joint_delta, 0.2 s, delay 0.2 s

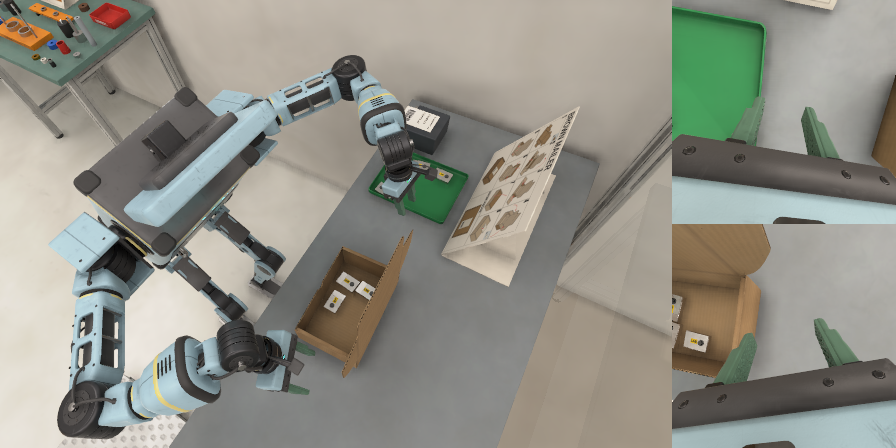R joints 127 45 -77 103 81 -79 32, 604 -181 948, 43 23 -88, 45 -89 -1, 70. L joints 140 60 -98 103 90 -83 41, 566 340 905, 25 -1 -97, -3 -100 0, 45. Torso joints 298. Base. Camera 814 -254 1864, -34 39 -86, 82 56 -7

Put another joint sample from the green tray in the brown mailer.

L491570482408503525338500 B500500500
